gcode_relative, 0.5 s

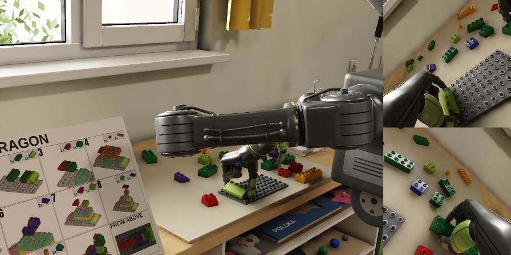R 443 -139 28, -1 -1 -100, 100 3 -1, 14, tips 15 27 124, 15 68 125, 6 45 63, -10 42 56, -22 42 51. L 365 113 36, 1 1 -100, -100 -1 -1, 38, tips 15 -11 124, 15 -84 126, 6 -45 62, -10 -43 56, -22 -42 51. Base. Camera -398 1085 558, 67 -69 -28, -70 -71 6

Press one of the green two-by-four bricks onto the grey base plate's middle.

T1 G91 G1 X-0.4 Y0.0 Z0.2 A0.0 B0.0 C0.0 S0.0
T1 M100 (thumb) -1.7 0.4 0.8
T2 G91 G1 X-0.4 Y-0.5 Z-6.8 A0.0 B0.0 C0.0 S23.0
